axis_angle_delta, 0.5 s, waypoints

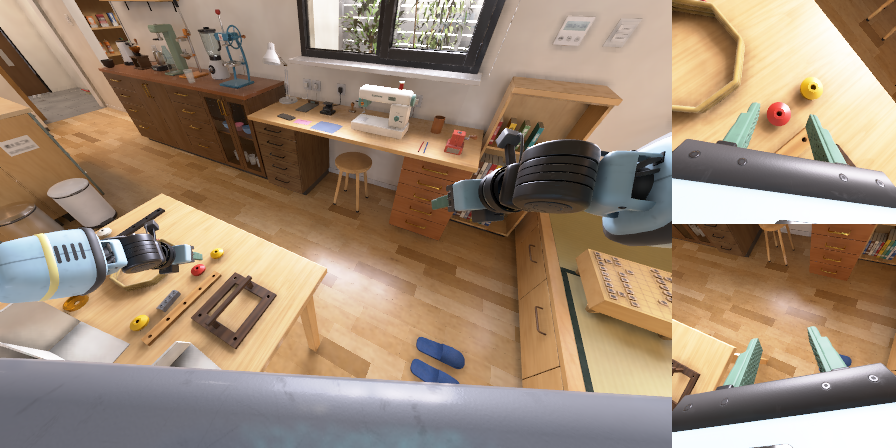R 493 -225 361, 66 10 -74, 14 -99 -1, 60. L 507 492 92, 53 15 -84, 26 -97 0, 60. Base. Head 3 45. Camera 113 5 671, 70 4 -71, 5 -100 0

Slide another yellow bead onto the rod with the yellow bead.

right position: 0.0 0.0 0.0
left position: 1.2 0.5 -7.3; rotation: 0.08 0.65 0.76 0.7
head: 0.1 -0.2
